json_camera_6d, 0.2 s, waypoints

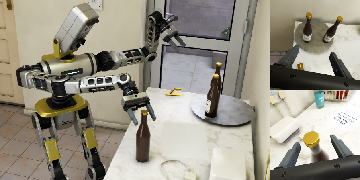R 41 122 1589, 41 77 -49, -88 19 -44, 76. L 245 -230 2072, 65 76 -1, -46 38 -80, 76. Camera 1922, 3 -89 -45
{"right": {"position": [0.041, 0.122, 1.589], "rotation": [0.247, -0.614, -0.750, -0.877, 0.188, -0.442], "gripper": 0.076}, "left": {"position": [0.245, -0.230, 2.072], "rotation": [0.605, -0.523, -0.601, -0.461, 0.385, -0.799], "gripper": 0.076}}

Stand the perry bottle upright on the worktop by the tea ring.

{"right": {"position": [0.046, 0.132, 1.584], "rotation": [0.246, -0.615, -0.749, -0.875, 0.191, -0.444], "gripper": 0.076}, "left": {"position": [0.245, -0.231, 2.072], "rotation": [0.605, -0.523, -0.601, -0.461, 0.385, -0.800], "gripper": 0.076}}
